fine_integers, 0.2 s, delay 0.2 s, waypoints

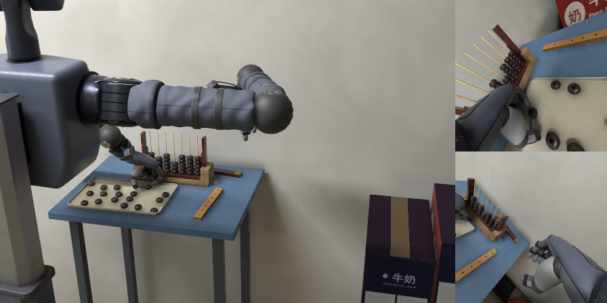R 500 -380 1078, 0 0 -100, 95 30 0, 33, tips 15 23 124, 21 71 126, 4 71 125, -12 72 122, -27 74 109. L 492 -54 858, 0 0 -100, -75 66 0, 15, tips 17 -26 106, 18 -68 108, 6 -43 74, -10 -40 66, -21 -39 59. Camera -1049 -842 1707, 87 29 -39, 31 -95 -2
49951,-38013,107783,18576,25319,-48,3314,1470,2271,12418,2097,7100,12556,408,7069,12484,-1240,7203,12173,-2733,7405,10902,49231,-5387,85849,12871,-28636,-49,1469,1673,-2580,10642,1753,-6778,10810,625,-4320,7398,-975,-4019,6563,-2148,-3878,5919

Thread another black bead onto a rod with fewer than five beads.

49943,-37957,107822,18583,25326,-96,3328,1460,2240,12422,2095,7120,12559,408,7088,12490,-1244,7296,12176,-2725,7389,10902,49266,-5370,84713,12898,-28638,-28,764,1771,-3034,10628,1768,-6326,10818,626,-4322,7409,-984,-4179,6414,-2114,-3877,5909
